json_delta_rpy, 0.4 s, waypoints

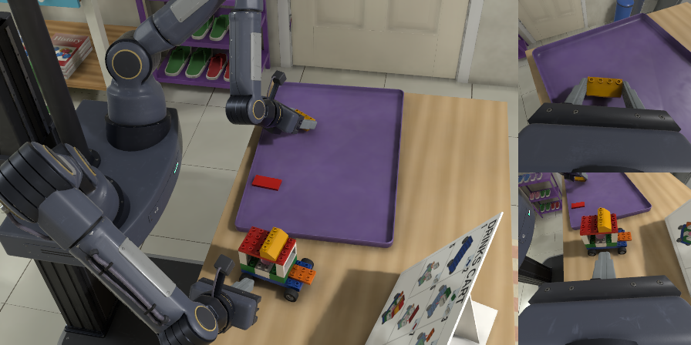R 449 -307 120, 15 81 -57, 98 -19 0, 0. L 443 264 34, 43 66 -62, 84 -54 0, 63. Base. Camera 691 -958 1093, -21 68 -71, 97 22 -7

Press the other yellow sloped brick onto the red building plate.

{"right": {"position": {"x": -0.2, "y": -0.1, "z": 0.1}}, "left": {"position": {"x": -0.1, "y": -59.8, "z": 58.1}, "rotation": {"roll": 0.0, "pitch": -0.2, "yaw": -10.1}, "grip": 0.48}, "base": {"forward": 0.2, "left": -0.1, "turn_left": 0.0}}
